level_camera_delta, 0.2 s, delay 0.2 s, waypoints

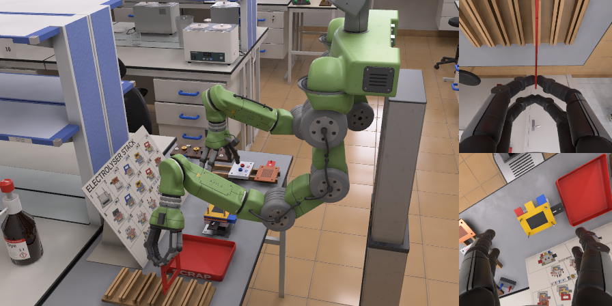R -64 840 1451, 0 100 0, -66 0 -75, 126, tips 18 -74 147, 18 74 147, -18 73 147, -18 -74 147. L -220 892 1040, -18 84 -52, 94 0 -33, 0, tips 19 6 146, 18 -6 146, -18 -5 145, -18 4 145. Base. Camera 1076, -2 48 88, 100 4 0

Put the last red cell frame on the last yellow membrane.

R501500500t500501501i500500500m500499500r500500501 L509490524488524502500t500478486i500533478m500531479r500468478 B500500500
